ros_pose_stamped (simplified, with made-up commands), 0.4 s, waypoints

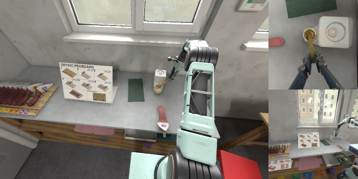R 678 -85 147, -4 18 -98, 98 22 1, 13. Base. Head 6 49. Camera -2 143 761, 66 7 -75, 10 -99 0
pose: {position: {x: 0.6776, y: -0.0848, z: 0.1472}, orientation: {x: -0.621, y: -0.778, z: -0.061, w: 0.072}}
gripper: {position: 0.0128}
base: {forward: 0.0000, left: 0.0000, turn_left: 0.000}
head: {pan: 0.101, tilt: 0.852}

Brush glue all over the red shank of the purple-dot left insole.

pose: {position: {x: 0.6757, y: -0.0768, z: 0.1592}, orientation: {x: -0.623, y: -0.781, z: -0.034, w: 0.037}}
gripper: {position: 0.0090}
base: {forward: 0.0000, left: 0.0001, turn_left: 0.000}
head: {pan: 0.098, tilt: 0.850}
